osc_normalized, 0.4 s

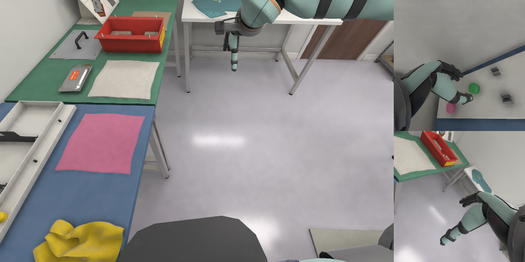R 555 -152 294, 0 0 -100, 100 0 0, 81, tips 13 -10 103, 18 89 104, 3 89 105. L -130 843 65, 0 0 -100, 31 -95 0, 44, tips 13 -11 105, 20 -68 106, 5 -67 105. Base. Camera 112 -6 577, 57 -7 -82, -11 -99 1

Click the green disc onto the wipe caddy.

[0.000, 0.000, 0.000, 0.000, 0.000, 0.000, -1.00, 0.000, 0.000, 0.000, 0.000, 0.000, 0.000, 0.000, 0.000, 0.000, 0.006, 0.028, -0.123, 0.000, 0.000, 0.000, 0.20, -0.001, -0.048, 0.000, 0.000, 0.037, 0.000, 0.000, 0.035, 0.000, 0.000, 0.000, 0.000]
